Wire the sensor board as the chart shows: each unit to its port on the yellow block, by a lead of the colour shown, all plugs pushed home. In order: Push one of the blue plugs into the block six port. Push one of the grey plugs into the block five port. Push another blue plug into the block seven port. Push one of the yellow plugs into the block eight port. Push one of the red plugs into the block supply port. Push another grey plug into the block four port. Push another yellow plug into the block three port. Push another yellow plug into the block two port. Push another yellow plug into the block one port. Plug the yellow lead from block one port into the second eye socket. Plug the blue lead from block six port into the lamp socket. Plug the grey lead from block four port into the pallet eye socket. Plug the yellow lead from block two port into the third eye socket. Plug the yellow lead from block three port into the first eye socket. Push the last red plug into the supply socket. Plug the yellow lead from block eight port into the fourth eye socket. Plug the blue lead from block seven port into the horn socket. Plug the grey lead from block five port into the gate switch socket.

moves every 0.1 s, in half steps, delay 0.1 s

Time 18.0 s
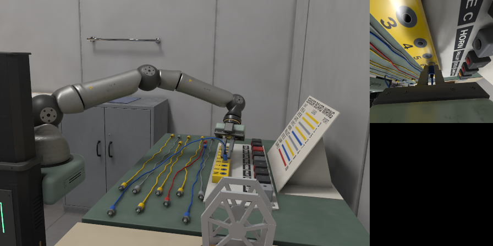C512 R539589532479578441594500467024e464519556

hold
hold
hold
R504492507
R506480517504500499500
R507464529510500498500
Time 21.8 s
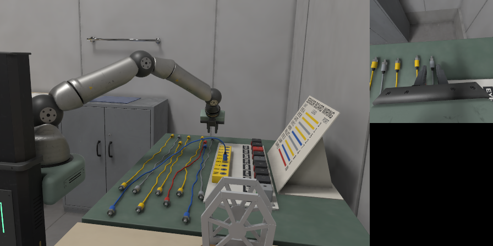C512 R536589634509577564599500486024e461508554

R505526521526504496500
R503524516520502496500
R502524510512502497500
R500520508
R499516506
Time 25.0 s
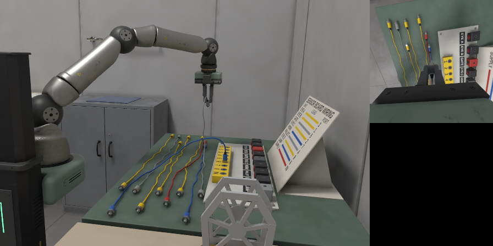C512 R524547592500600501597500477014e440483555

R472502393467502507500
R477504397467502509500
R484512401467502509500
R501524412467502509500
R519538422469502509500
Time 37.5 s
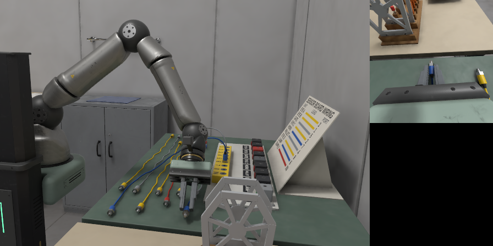C512 R503590440491569428401500513014e454479508

R500404520528498496500
R501398524532498497500
R504398526534498497500
R503402532534498497500
R502410538536498496500
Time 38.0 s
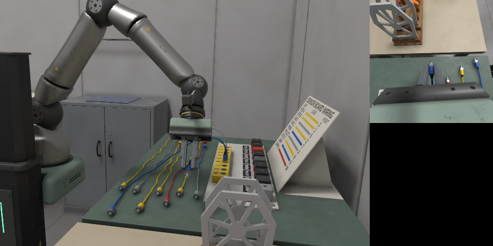C512 R503560447496588452401501510014e432462500

R504428554536498498500
R505448571534498498500
R507472589534498498500
R508488603536498498500
R508496611536498498500
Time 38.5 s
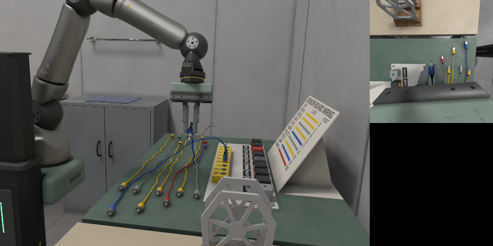C512 R505548468499599484400500508014e423458499

R509498613536498496500
R509500613536498498500e495498497
R509502613536498498500e499500496
R512504608534498498500e506504499
R517508603534496498500
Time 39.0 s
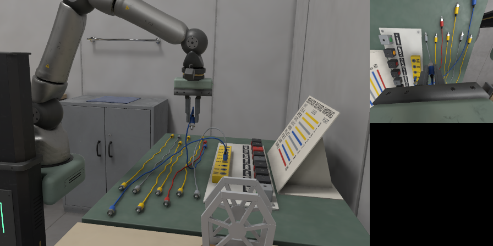C512 R507547496501599513400501506014e422458500

R530522588536498498500
R542538570537498500500
R558554551537498500500
R572568537534498498500
R576576528533498499500
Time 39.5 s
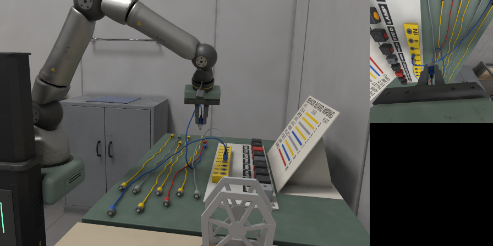C512 R518556516501589545400500503014e438467494

R573578523531500499500
R563578517524500499500
R551576509518500498500
R534566507512500499500
R521554502
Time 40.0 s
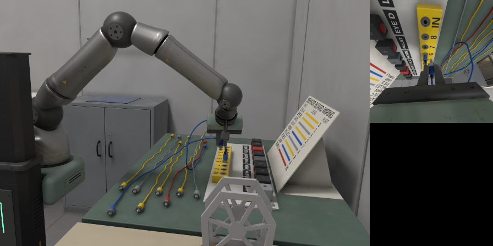C512 R536578521501576565400500501014e457486485

R510534500
R504520499
hold
hold
hold
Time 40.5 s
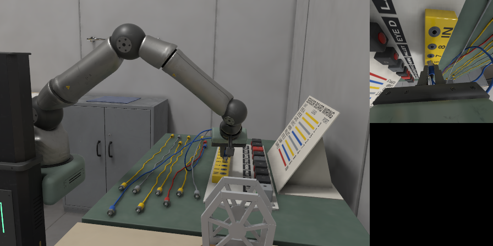C512 R537583521501576565400500501014e460489484

hold
hold
hold
hold
hold
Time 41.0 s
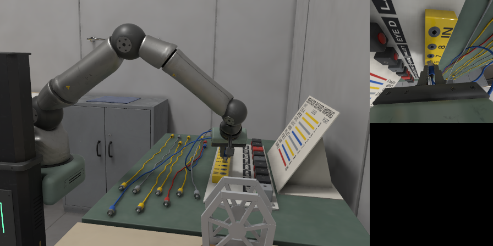C512 R537583521501576565400500501014e460489484

hold
R500510500502500500500
R500518500504500499500
R500520498
R500518498
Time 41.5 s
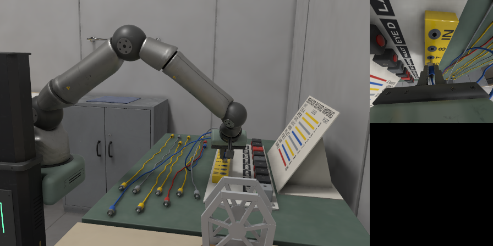C512 R537585521501575566400500501014e461491483

R498522500
R498526500498500502500
R494526499497500505500
R492526500497500505500
R492520500
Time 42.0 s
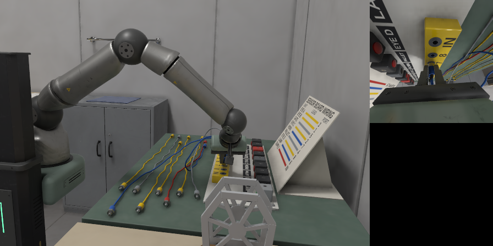C512 R537589521501575566400500502014e462493482

R494516499
R498508500496498501500
R502498502498498498500
R502496502
R502496502500500498500
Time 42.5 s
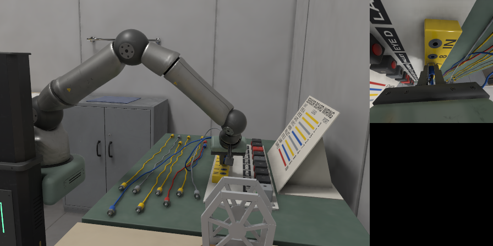C512 R537589521501575566400500501014e462493483

hold
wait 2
R502498500
R500500500500500500510
R500502500
hold
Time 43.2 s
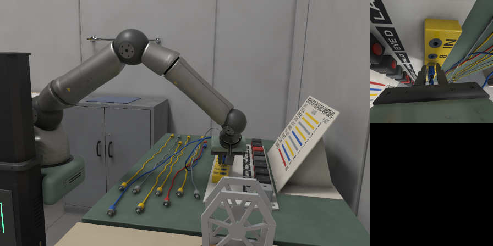C512 R537589521501576566400500501024e462493483

hold
hold
hold
R500490492498500500500
R498480482496500501500
R494468475490502500500
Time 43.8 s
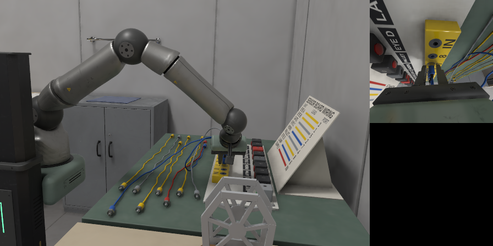C512 R536586518501577564400500502024e461492483

R491460469482502500500
R484452467475502499500
R478452466471502500500
R473454471468504503500
R470460476466504503500
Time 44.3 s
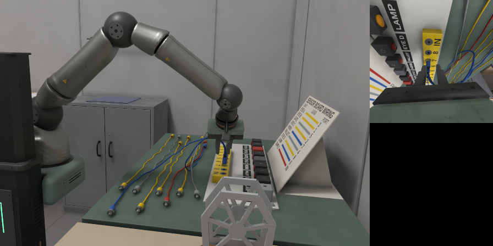C512 R531574509502591542400500505024e452478491

R468470474464504502500
R463480473464504502500
R461496474464504504500
R459508472464504504500
R457516473466504503500
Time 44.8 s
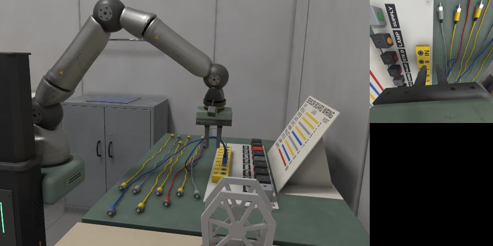C512 R522571503501599512400500509024e442469502

R455518473466504503500
R457520471464504504500
R457522471464504504500
R459526470464504506500
R462526469464506506500
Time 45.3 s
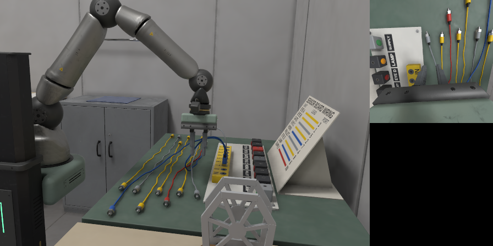C512 R508578493497597476401500513024e438466513

R465530471464506506500
R467532471466504505500
R471528472470502505500
R476522477474502504500
R482516484480502502500
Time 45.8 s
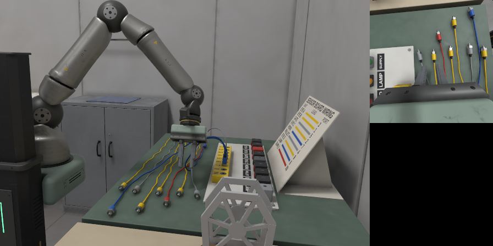C512 R501584487492587452401500516024e442470523

R490512490486502503500
R495506495
hold
hold
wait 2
R499506494494500501500
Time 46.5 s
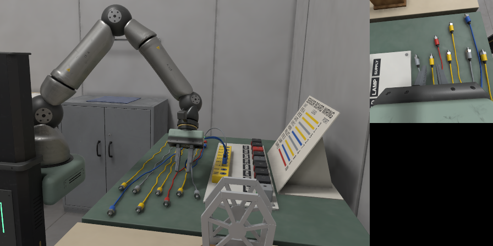C512 R500586485491584447401500517024e443471526

R497514488486500503500
R497522484479500505500
R496526480472500504500
R496526480472500504500
R498526480474500504500
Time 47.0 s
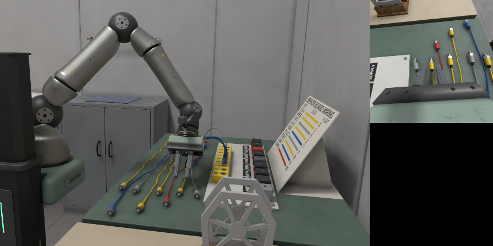C512 R499591481488573433402500517024e450480535

R498528482482500502500
R497526488490500502500
R498520490
R499516496498500500500
hold
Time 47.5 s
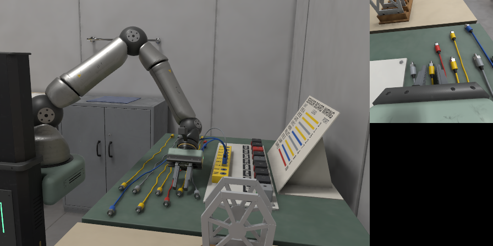C512 R498598477486564425402500518024e455488540

hold
R500500500500500500476
hold
hold
hold
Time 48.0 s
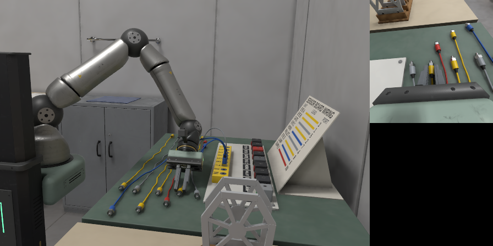C512 R498598478486564424402500518014e455488540

hold
hold
R500490500504500499500
R500476500506500499500
R501460504512498497500
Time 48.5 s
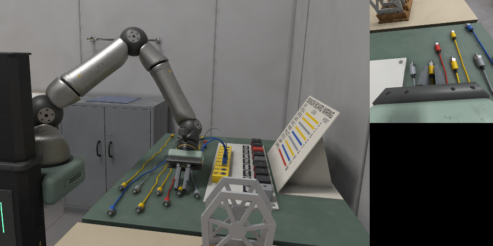C512 R498596478487566426402500518014e453485539

R502448510520498496500
R503438514526498496500
R504434520532498495500
R508432525536496494500
R506434525536496496500
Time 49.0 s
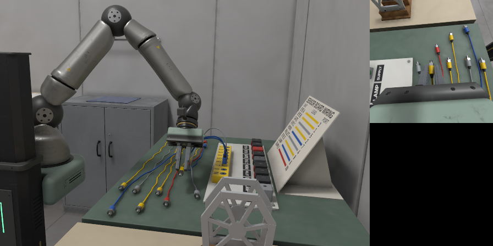C512 R499579482492583445401500515014e439468524

R508438527536496496500
R509442531538496496500
R511452539538496496500
R513464548536498496500
R515478558536498496500
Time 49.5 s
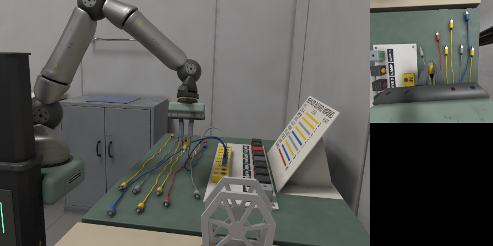C512 R502564494498598480401500511014e427460513

R517488566538496496500
R518494570538496496500
R520496569538496498500
R522500563538496498500
R528504553538496498500
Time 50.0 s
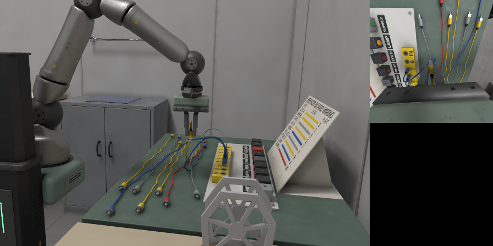C512 R508562512501599516400500507014e428460509

R538510534536496498500
R547516518536498498500
R558522501538498498500
R561526488538496498500
R564532482536496498500
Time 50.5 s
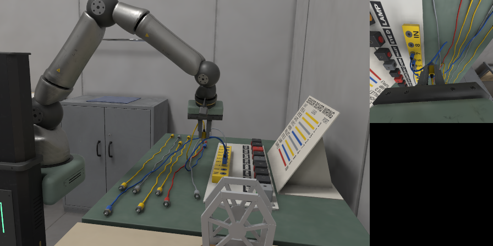C512 R523567514501587549400500503014e442469499

R560536483533498499500
R552544486526498498500
R543550490518498498500
R530548495510500500500
R518542496
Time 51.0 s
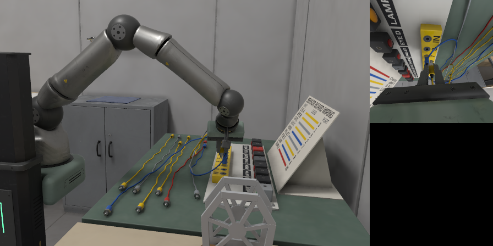C512 R534578511501577564400500501014e458485488

R508528498502500500500
R502514500
R500506500
hold
hold
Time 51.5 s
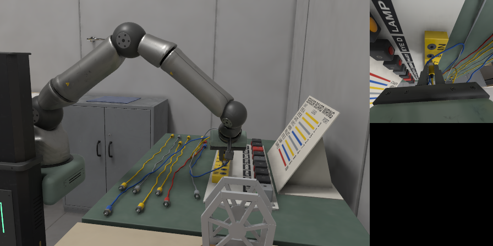C512 R535583511501577564400500501014e460488487

hold
hold
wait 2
R502508500
R502516500
R502518500
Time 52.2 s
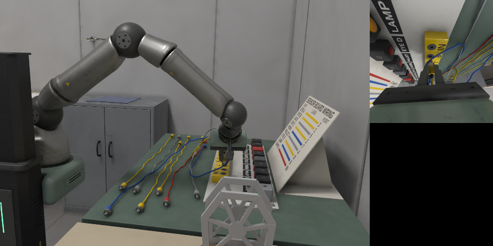C512 R535584511501577564400500501014e461489487

R500518500
R498522500500500502500
R496526501
R494526499499500504500
R492526500
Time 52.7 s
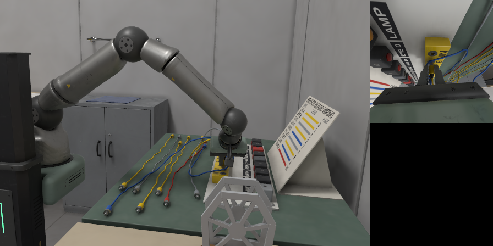C512 R535588511501576565400500501014e462492486

R492524500497500505500
R494514499
R498506500496500501500
R502498502498500498500
R502496502
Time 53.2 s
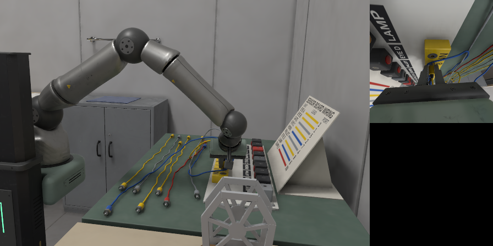C512 R535589511501576565400500502014e462492486

hold
R502494502
hold
R502496502502500498500
hold
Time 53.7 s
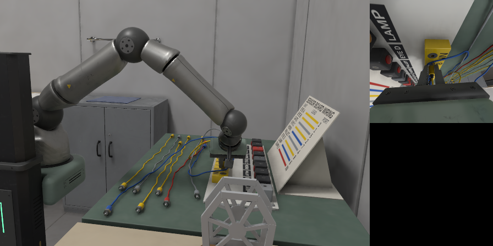C512 R535589511500577564400499502014e462492487

hold
hold
hold
hold
hold
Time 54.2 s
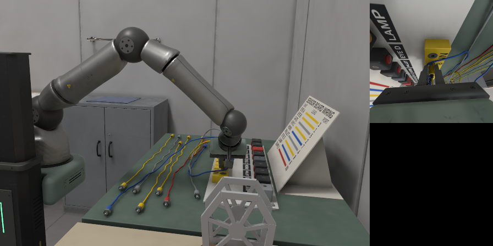C512 R535589511501577564400500501014e462492487

hold
hold
hold
hold
hold
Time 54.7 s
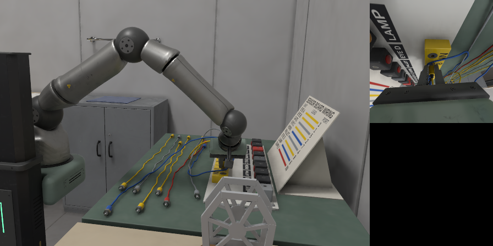C512 R535589511501577564400500501014e462492487

hold
hold
R502498502500500500500
R500500500500500500510
hold
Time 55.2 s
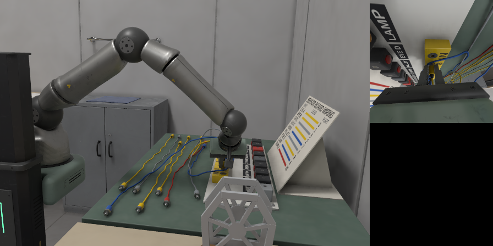C512 R535589511500577564400499501018e462492487

hold
hold
hold
hold
R500492492496500501500
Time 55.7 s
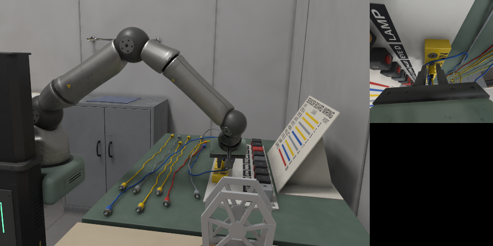C512 R535589511501577564400500501024e462492487

R498480482494500501500
R492464473488500501500
R486452466482500500500
R477444462475500499500
R470442459467500501500
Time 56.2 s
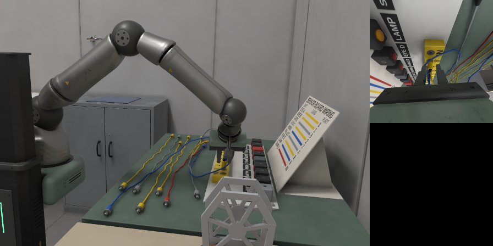C512 R532579503501585553400500502024e456483490

R463450461464502502500
R455462465461500500500
R449478464461500500500
R447494463462500502500
R444508459462500502500
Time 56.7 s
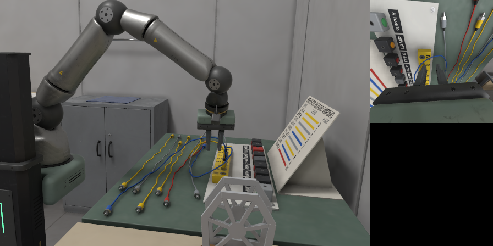C512 R521570494501597523400500503024e442469501

R442518460459500501500
R440520460459500501500
R440522460462500502500
R441524458462500502500
R446528459460502503500
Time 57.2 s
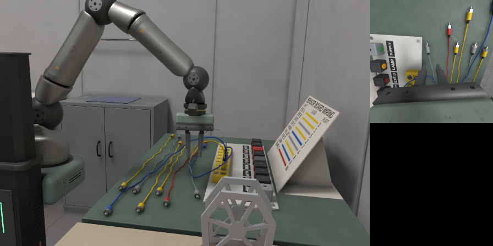C512 R503575481500599483400500503024e434463511

R450532458460502503500
R454536457460500503500
R459536462464500502500
R469530470469500501500
R476522477478500501500
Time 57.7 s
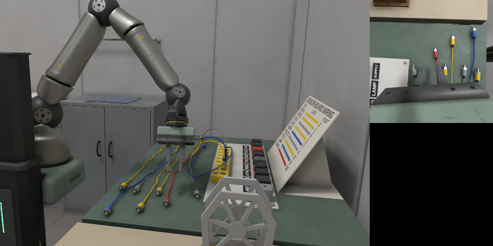C512 R492583471498588453400500504024e436466523

R484514485486500501500
R492508493
hold
hold
hold
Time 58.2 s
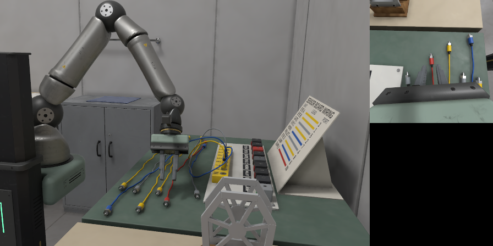C512 R489586469498584446400500504024e438468527

hold
R501506494494500499500
R499512488486500501500
R498520484478500501500
R499526478473500500500
R499528478472500502500
